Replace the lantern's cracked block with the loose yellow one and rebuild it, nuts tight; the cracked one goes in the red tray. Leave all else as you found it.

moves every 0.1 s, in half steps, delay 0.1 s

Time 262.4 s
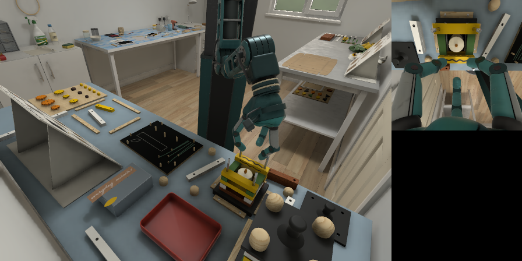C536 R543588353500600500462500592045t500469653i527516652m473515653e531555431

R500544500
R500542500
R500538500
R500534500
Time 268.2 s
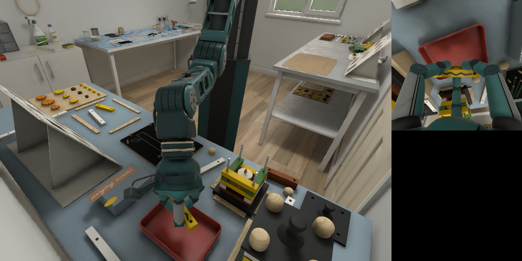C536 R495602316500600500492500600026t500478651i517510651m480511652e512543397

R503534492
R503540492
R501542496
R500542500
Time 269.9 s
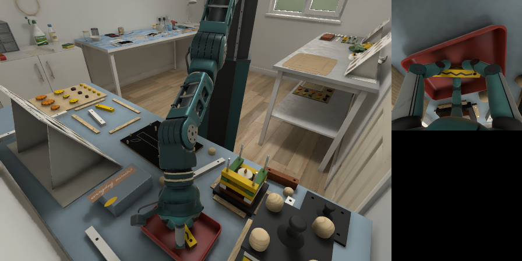C536 R495620315500600500492500600031t500475652i519511652m479512652e511536391

Rt500495501i506504501
hold
Rm499500500
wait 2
R500496500
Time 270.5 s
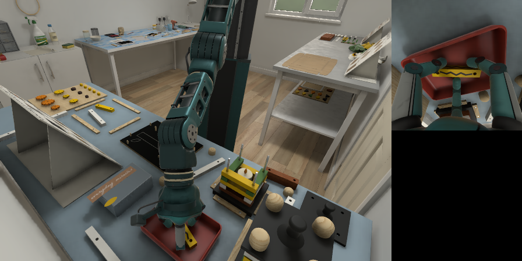C536 R495620315500600500492500600046t500468653i527516653m473516652e511536391

R500474500
R500450500
R499436502
R500436506500502500500
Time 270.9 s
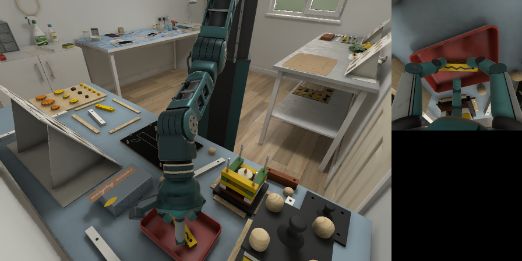C536 R495615315500600500492500600046t500468653i527516653m473516652e512540394

R500448536500510500500
R496462569503518499500
R490476597503524499500
R484484613502526501500
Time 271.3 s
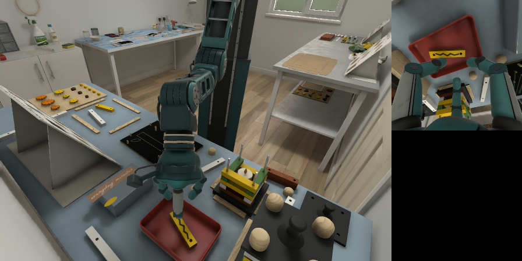C536 R494602325500600499501501600046t500468653i527516653m473516652e514549403

R477492621502526501500
R471496621503524499500
R465500619503524499500
R460500617502524501500
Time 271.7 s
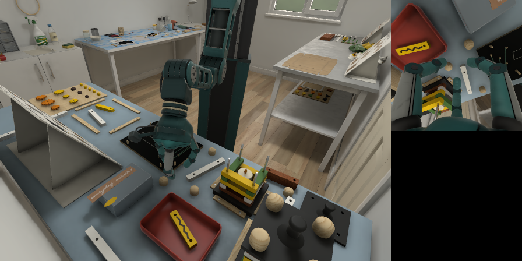C536 R489600351500600499520501598046t500468653i527516653m473516652e517560424

R456500616502526501500
R451500616503528499500
R446502614503532499500
R443504611502534501500
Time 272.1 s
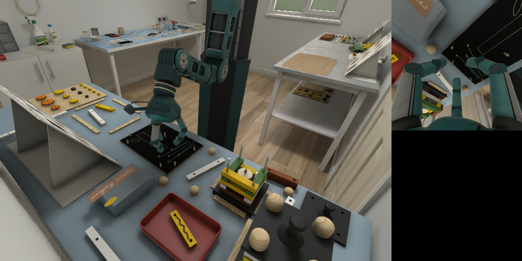C536 R479600376500600499539501592046t500468653i527516653m473516652e521565441

R440504608502534501500
R436502606502534501500
R430502604502532501500
R426504603502530501500
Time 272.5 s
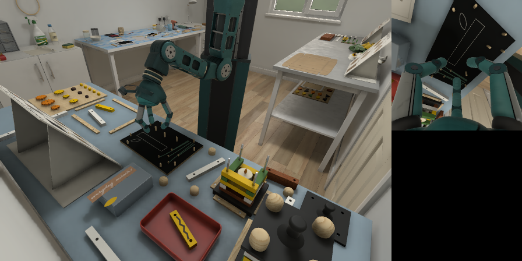C536 R466600399500600499561501579046t500468653i527516653m473516652e525566450

R423506600502528501500
R422506597504528501500
R416504595504528501500
R413504594502530501500
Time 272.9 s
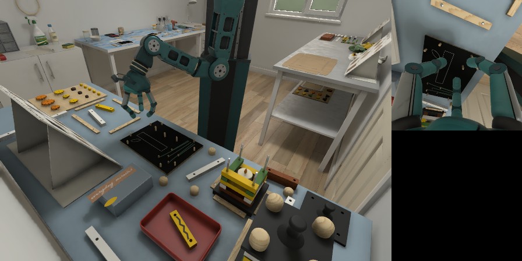C536 R452600418500600499575500566046t500468653i527516653m473516652e523566451

R410506591502530501500
R407506585502528501500
R404506582501528503500
R400508581501530503500
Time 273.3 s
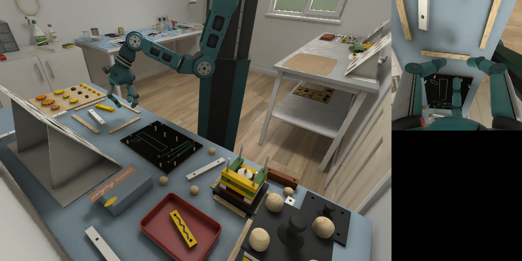C536 R430601439501600499589500546046t500468653i527516653m473516652e510564452

R398510576502530501500
R396510571502528501500
R392514563501528503500
R395518555501528503500
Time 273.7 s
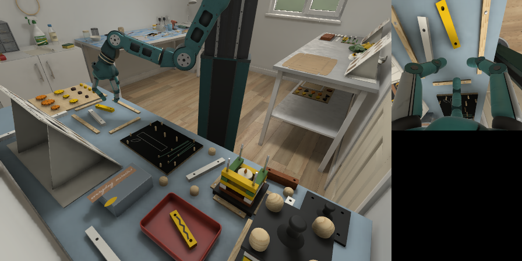C536 R409604455501600500597499526046t500468653i527516653m473516652e492558455

R418526538501522503500
R446532521501514503500
R474524508501508503500
R490510503
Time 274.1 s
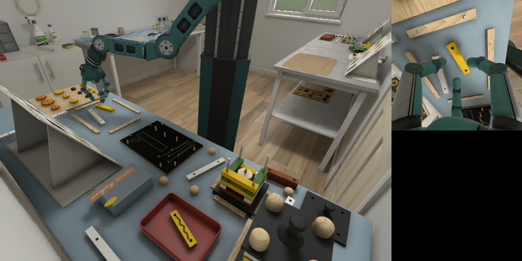C536 R393609462501600500599499512046t500468653i527516653m473516652e477548458

R500502500
hold
hold
R498508499
